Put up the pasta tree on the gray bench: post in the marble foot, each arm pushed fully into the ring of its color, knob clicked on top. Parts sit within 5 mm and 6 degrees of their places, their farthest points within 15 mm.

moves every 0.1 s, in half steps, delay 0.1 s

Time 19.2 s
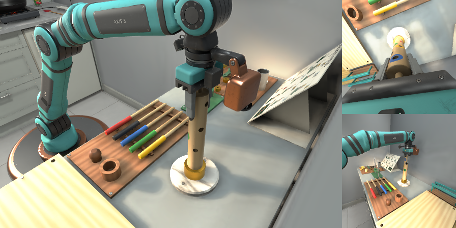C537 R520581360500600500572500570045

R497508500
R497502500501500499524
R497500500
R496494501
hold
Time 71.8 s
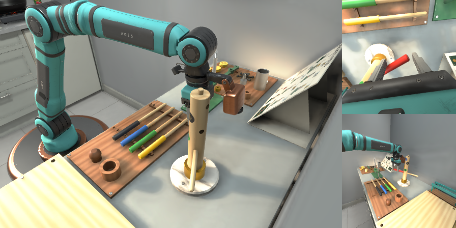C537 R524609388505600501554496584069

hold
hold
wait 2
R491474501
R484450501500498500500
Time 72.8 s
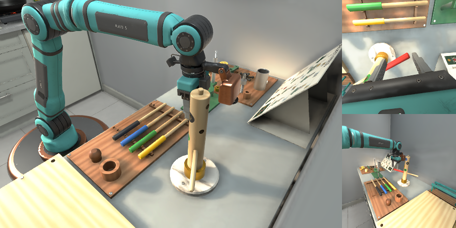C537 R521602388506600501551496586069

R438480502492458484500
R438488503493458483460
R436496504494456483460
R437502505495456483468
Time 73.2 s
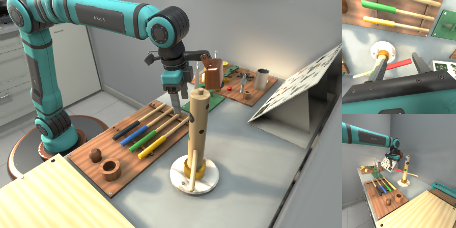C537 R509597389516599499527497596060

R440512505496456482500
R442522506499458482500
R446530506501458484500
R450536507502458484500
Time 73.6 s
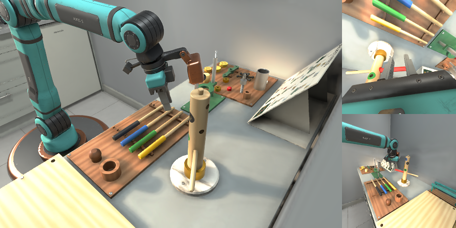C537 R500599390526597502501498600028

R454540506501458482500
R455542507502458482500
R456544508503458482500
R459546509504456484500
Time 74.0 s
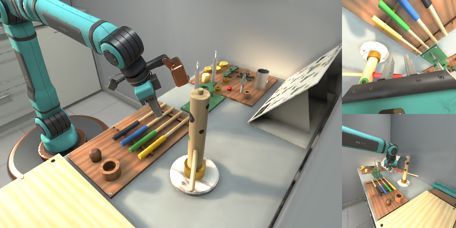C537 R493605391533594509479498598028

R460548508505456483500
R462548509506456483500
R465550510509458485500
R467552510509458487500
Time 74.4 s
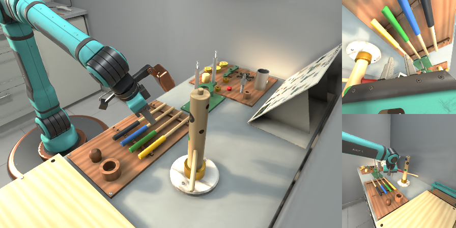C537 R486613392539590520455499589028

R473554509510458488500
R477552508509460487500
R484544507509466489500
R490534507507474493500
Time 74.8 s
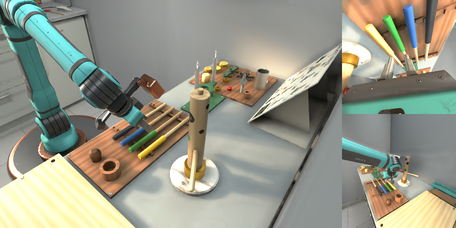C537 R480623394539585536432500573028

R496520504504484496500
R497510503
hold
hold
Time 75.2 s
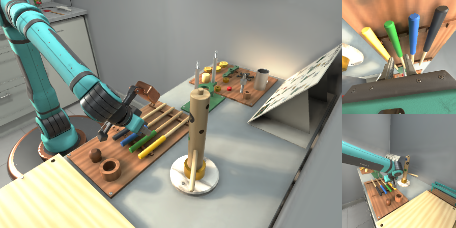C537 R479628394537582543424500565028

hold
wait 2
R498518501
R500538500
R500552500
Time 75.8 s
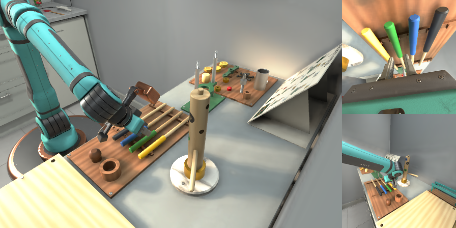C537 R479628394537582544424500565028

R500550500
R498534501
R498518501500500500500
R498504501
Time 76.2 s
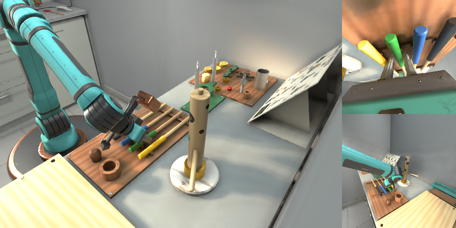C537 R479637394537582544424500565028

hold
R498498501500500500472
hold
hold
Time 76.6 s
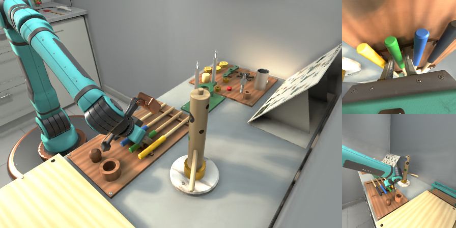C537 R479638394537582544424500565027

hold
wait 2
R496472498
R489446493500504500500
R474422488500516500500
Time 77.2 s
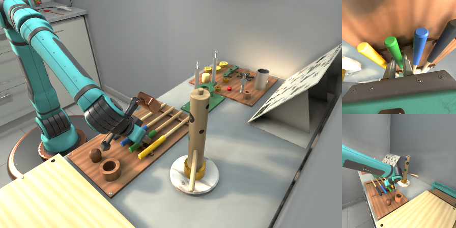C537 R479637394537582544424500565018

R456414482498530501500
R443418476499540501500
R435424469499546501500
R433432464499548501500
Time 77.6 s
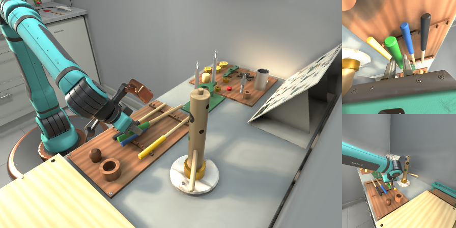C537 R472623391543582537436500577018

R433438463499548502500
R432440465496548502500
R435442465496548502500
R439444465496548503500
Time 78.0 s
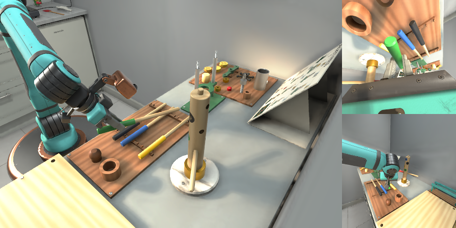C537 R461613384551583522460500592018

R444448461499548502500
R463450457499548502500
R482454453500548502500
R508458453498546502500
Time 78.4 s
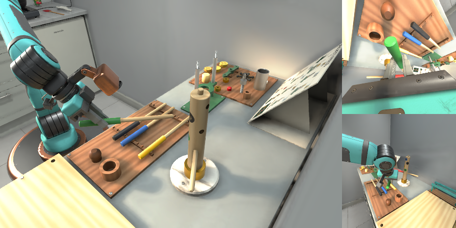C537 R453604377554584507488499599018

R526466456498544502500
R537474469498538502500
R539484482500530502500
R529490493500518500500
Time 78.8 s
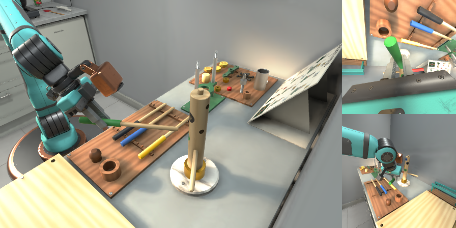C537 R457599370553585493513500599018

hold
hold
R500496502
hold
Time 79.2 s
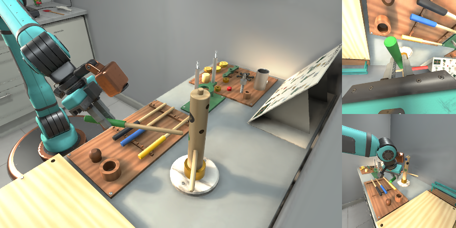C537 R460598370552585491518500598018

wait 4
R498498502
hold
hold
R506500501
R510502498
R514502497
R514500497
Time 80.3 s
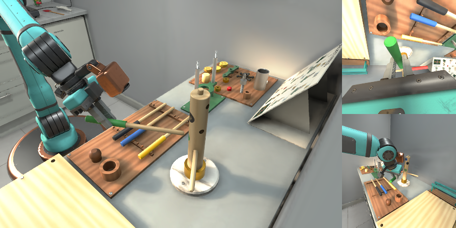C537 R461599370552585491518500598018

R516498499
R518498501
R521498504
R520496507
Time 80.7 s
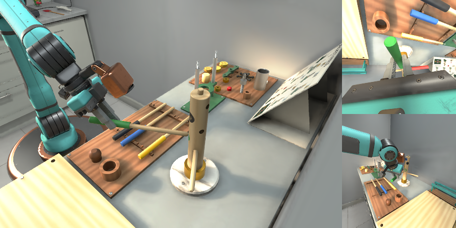C537 R464599369552585491518500598018

R514496508
hold
hold
hold
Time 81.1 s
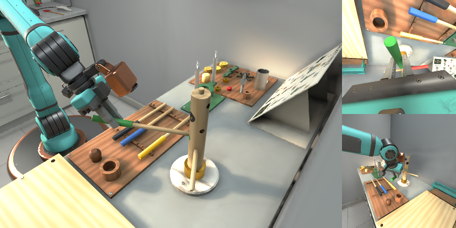C537 R465599370552585490518500598018

hold
R504500499498500498500
R503500495
R505498495499500492500
R506498497497500484500
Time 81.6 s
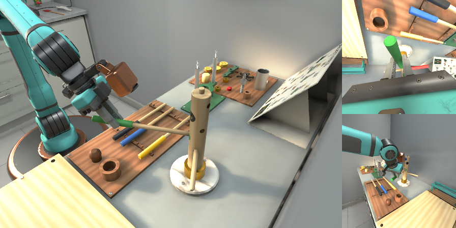C537 R466599369552585490518500598018

R508498499495500472500
R506498501493502463500
R506496499492502455500
R504496501489502453500
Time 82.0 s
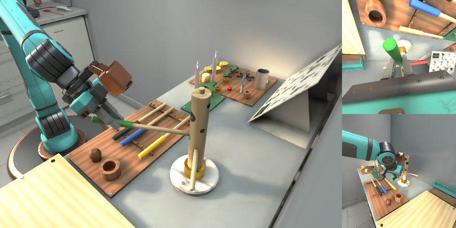C537 R467599369564576489518500598018

R504494499489502453500
R502494500489502453500
R502494500491502453500
R500494500492502455500
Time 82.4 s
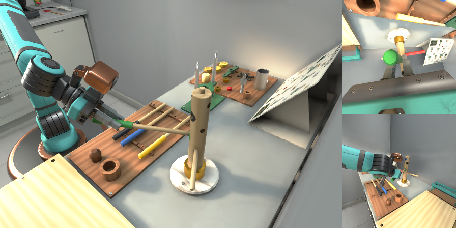C537 R468598369582555485518500598018

R500494500492502459500
R500494500493502463500
R500494498493502471500
R500496498494502481500
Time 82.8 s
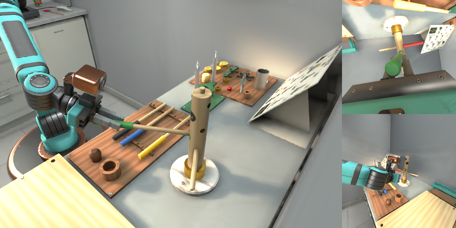C537 R468598369593534483518500598018

R500496498498502488500
R500496500
hold
hold
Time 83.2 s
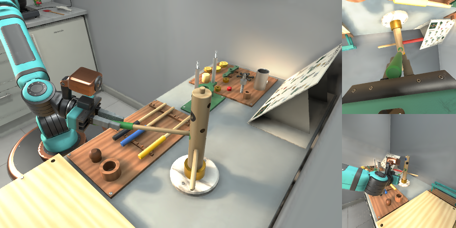C537 R468598369595527483518500598018

hold
R500492500499504496500
R500488500498504490500
R500486498498502488500
R500488498498502488500
R504490497
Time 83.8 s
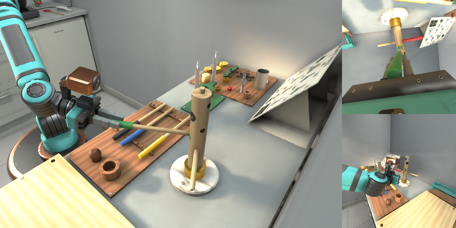C537 R468597369595524483518500598018

R510492498
R516494497
R522496496
R530498497
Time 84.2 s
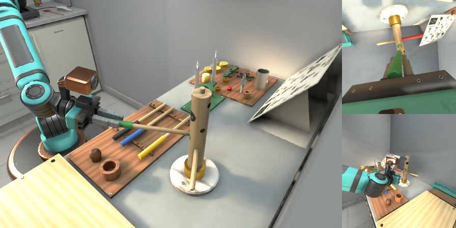C537 R468596368596522483518500598018

R536500496
R542500495498504498500
R542500496
R538500499
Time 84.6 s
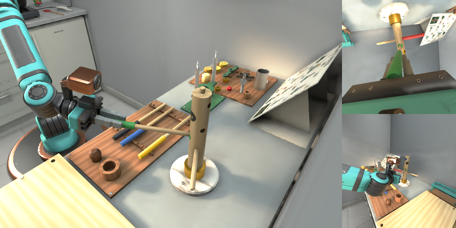C537 R470596368596521482519500598018

R535500499
R529498501
hold
R516498501
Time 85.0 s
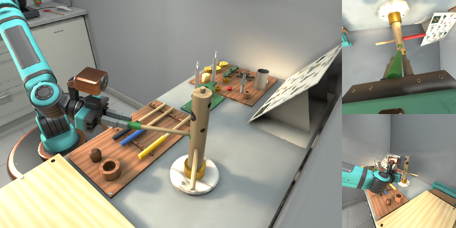C537 R474596367596521481519500598018

hold
hold
R536500497
R558500495
R580502491
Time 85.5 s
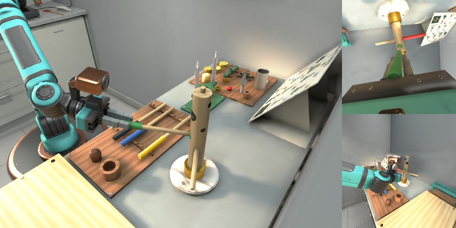C537 R475596367596521481519500598018

R589502489
R593502488
R593502486
R593502486
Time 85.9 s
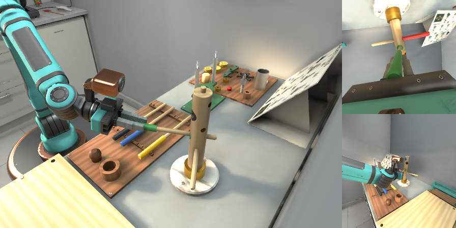C537 R487597365596521481519500598018

R593502486
R587502487
R577502489
R564500492
